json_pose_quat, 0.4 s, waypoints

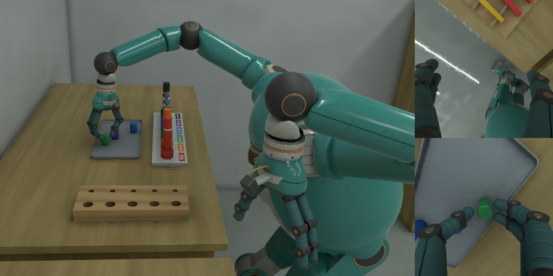R 582 -298 43, 4 1 -100, 83 55 4, 28, tips 0 -23 145, 12 22 146, -12 22 147. L 239 498 215, 0 0 -100, 57 -82 0, 126, tips 0 75 145, 12 -74 147, -12 -74 147. Base. Camera 434 1098 653, -12 -91 -40, -99 11 5
{"right": {"position": [0.582, -0.298, 0.043], "rotation": [0.014, 0.473, 0.881, 0.013], "gripper": 0.028, "thumb": [0.000, -0.023, 0.145], "index": [0.012, 0.022, 0.146], "middle": [-0.012, 0.022, 0.147]}, "left": {"position": [0.239, 0.498, 0.215], "rotation": [0.000, -0.955, -0.297, 0.000], "gripper": 0.126, "thumb": [0.000, 0.075, 0.145], "index": [0.012, -0.074, 0.147], "middle": [-0.012, -0.074, 0.147]}, "base": [0.000, 0.000, 0.000]}

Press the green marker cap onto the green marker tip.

{"right": {"position": [0.582, -0.298, 0.038], "gripper": 0.003, "thumb": [0.000, -0.017, 0.145], "index": [0.012, 0.014, 0.146], "middle": [-0.012, 0.013, 0.147]}}
